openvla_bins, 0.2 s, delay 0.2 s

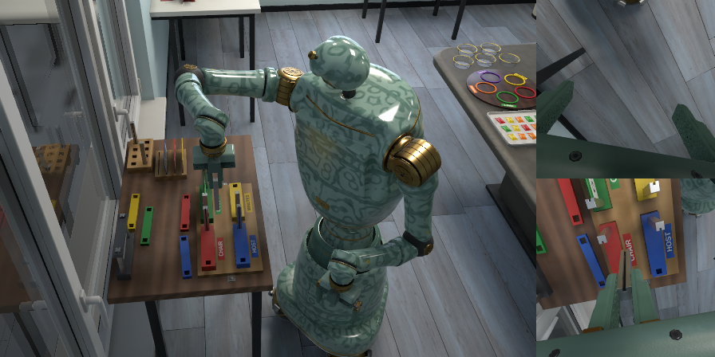R -146 14 1483, -2 74 67, 99 -6 10, 13. L 203 388 1586, -1 75 66, 78 42 -46, 110. Base. Camera 2029, 2 -74 -67

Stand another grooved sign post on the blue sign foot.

148 156 118 128 128 128 0 128 128 128 128 128 128 255 128 128 128
